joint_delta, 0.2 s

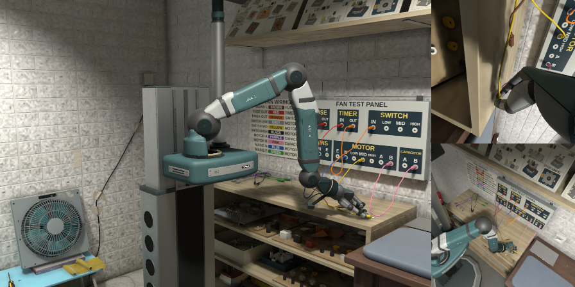R joints -53 56 119 -57 -66, 417 438 16, 80 15 -59, -18 98 0, 0, tips 15 36 124, 16 58 125, 7 44 64. Torso joints 660. Base. Camera 1079 -827 457, -75 65 -14, 65 76 -1

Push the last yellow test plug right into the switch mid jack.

R499472517514496500t501506498i501494498m500501499
